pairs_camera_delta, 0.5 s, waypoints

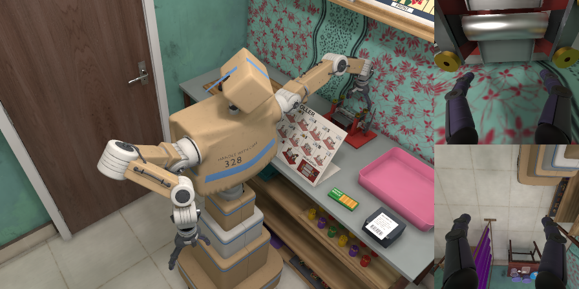R -91 370 1227, 1 72 69, 80 -42 42, 126, tips 0 -74 146, 0 74 147. L 759 -225 1952, 17 62 76, -59 -55 59, 121, tips 0 69 146, 0 -69 147. Base. Camera 1345, -2 -72 -69

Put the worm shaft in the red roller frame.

R: position x=+0 y=+0 z=+0 | L: position x=+0 y=-9 z=-9 rotation rx=-0.1 ry=-0.1 rz=+0.2 grip=+1 thumb thumb_x=+0 thumb_y=+1 thumb_z=+0 index index_x=+0 index_y=+0 index_z=+0 | base forward=+0 left=+0 turn_left=+0.0
